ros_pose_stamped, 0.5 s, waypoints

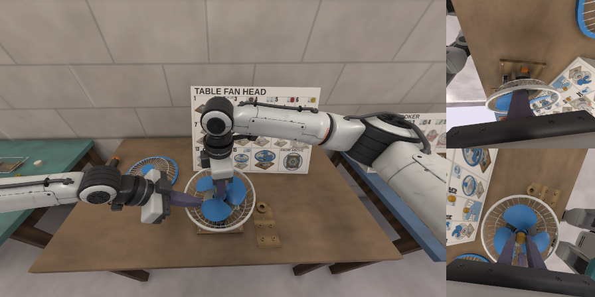R 411 -2 156, 0 0 -100, -99 -12 0, 27. L 387 73 116, 21 -64 -74, 95 30 0, 0. Base. Camera 152 -3 568, 73 -3 -68, -4 -100 0
right_pose: {position: {x: 0.4109, y: -0.0020, z: 0.1563}, orientation: {x: -0.749, y: 0.662, z: 0.000, w: 0.002}}
right_gripper: {position: 0.0270}
left_pose: {position: {x: 0.3870, y: 0.0731, z: 0.1158}, orientation: {x: 0.552, y: 0.753, z: -0.210, w: 0.290}}
left_gripper: {position: 0.0000}
base: {forward: 0.0000, left: 0.0000, turn_left: 0.000}

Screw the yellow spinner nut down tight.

right_pose: {position: {x: 0.4109, y: -0.0029, z: 0.1533}, orientation: {x: -0.293, y: 0.956, z: 0.001, w: -0.002}}
right_gripper: {position: 0.0000}
left_pose: {position: {x: 0.3873, y: 0.0732, z: 0.1157}, orientation: {x: 0.552, y: 0.753, z: -0.210, w: 0.290}}
left_gripper: {position: 0.0003}
